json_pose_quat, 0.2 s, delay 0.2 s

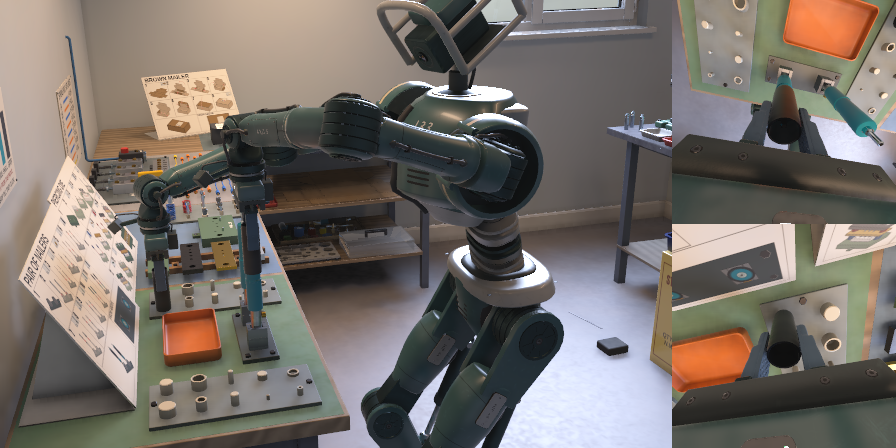R 641 -176 854, 0 -1 -100, 1 -100 1, 33. L 458 57 1014, 0 0 -100, 1 -100 0, 33. Base. Camera 581 1391 1498, -20 -92 -33, -98 22 -3
{"right": {"position": [0.641, -0.176, 0.854], "rotation": [0.004, 1.000, 0.005, 0.001], "gripper": 0.033}, "left": {"position": [0.458, 0.057, 1.014], "rotation": [0.000, -1.000, -0.007, 0.001], "gripper": 0.033}, "base": [0.000, 0.000, 0.000]}

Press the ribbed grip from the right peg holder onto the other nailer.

{"right": {"position": [0.641, -0.175, 0.854], "gripper": 0.000}, "left": {"position": [0.458, 0.057, 1.000], "gripper": 0.000}}
